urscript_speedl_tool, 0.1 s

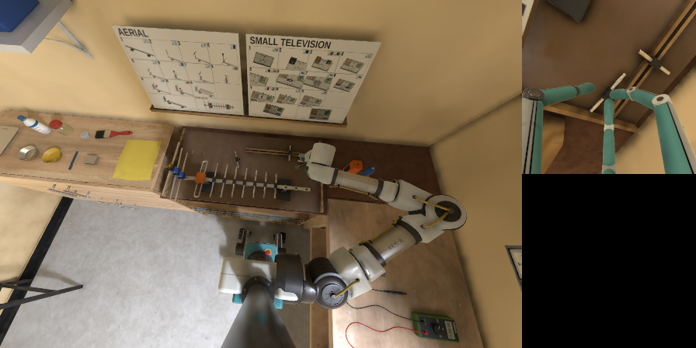R 239 841 387, 6 94 32, 6 -32 94, 19, tips 0 -31 199, 7 4 199, -7 4 200. Base. Camera 933, 0 93 36, 100 0 0

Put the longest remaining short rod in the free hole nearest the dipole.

speedl(in_tool([-0.036, 0.017, 0.089, -0.04, -0.01, 0.32]), a=5)
rq_move(228)
set_thumb([0.000, 0.000, 0.000])
set_index([0.000, 0.000, 0.000])
set_middle([0.000, 0.000, 0.000])
set_base([0.000, 0.000, 0.00])
